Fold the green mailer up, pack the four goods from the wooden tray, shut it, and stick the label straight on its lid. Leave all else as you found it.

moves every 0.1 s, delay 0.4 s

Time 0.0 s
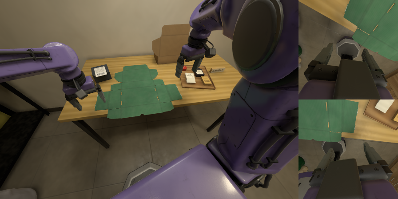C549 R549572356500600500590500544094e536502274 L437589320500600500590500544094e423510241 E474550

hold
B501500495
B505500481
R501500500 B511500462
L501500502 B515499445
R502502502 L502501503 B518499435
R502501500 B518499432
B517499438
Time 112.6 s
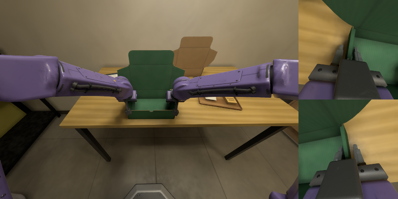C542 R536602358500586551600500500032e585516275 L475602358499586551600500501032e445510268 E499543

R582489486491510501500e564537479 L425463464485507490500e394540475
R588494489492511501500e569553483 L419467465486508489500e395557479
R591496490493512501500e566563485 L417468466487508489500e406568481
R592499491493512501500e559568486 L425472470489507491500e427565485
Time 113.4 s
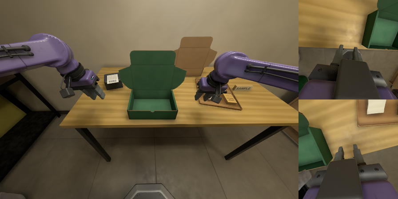C542 R575583344502596529599503485032e621533258 L440570332519596520598482492032e389525248 E499543

R591524491494512500500
R579522491494511500500
R555517493
hold
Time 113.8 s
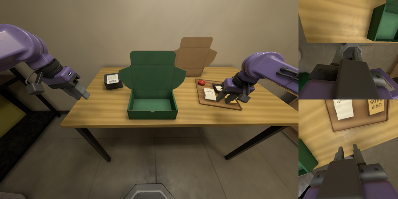C542 R599586342503597523597502475032e630548255 L432568330522596516597479490032e383532247 E499543

R513504498
hold
hold
hold
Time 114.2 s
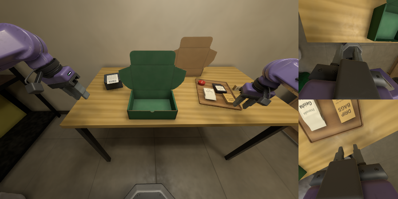C542 R621592339505598517594502465032e634559250 L432568330522596515597480490032e383532247 E499543

hold
hold
B507500503
B520500509
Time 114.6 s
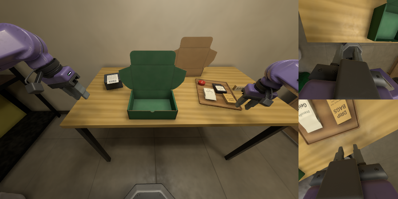C542 R623593339505598516593501464032e634560250 L432568330522596515597480491032e383532247 E499543

B537501516
B550501521
R499502504 L499502503 B557501523
B556501523
B549501521
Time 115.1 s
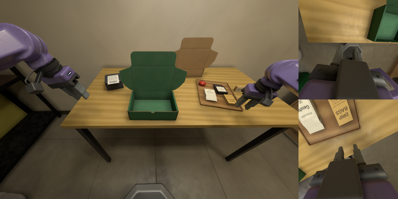C542 R623592339505598517593501464032e634560251 L432568330522596516597480490032e383532249 E499543

B537500516
L500499498 B521500508
hold
hold
